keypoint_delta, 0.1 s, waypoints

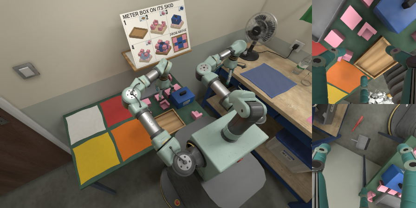R 517 771 834, 0 100 0, -87 0 -50, 142, tips 0 -82 147, 71 41 147, -71 41 147. L 45 789 666, 0 100 -1, 98 0 21, 90, tips 0 58 147, 44 -25 147, -44 -25 147. Base. Camera 993, 0 81 59, 100 0 0

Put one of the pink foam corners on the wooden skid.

R500500500501500500501500500 L475517493478500480523500521t500490500i486508500m514508500 B501500500
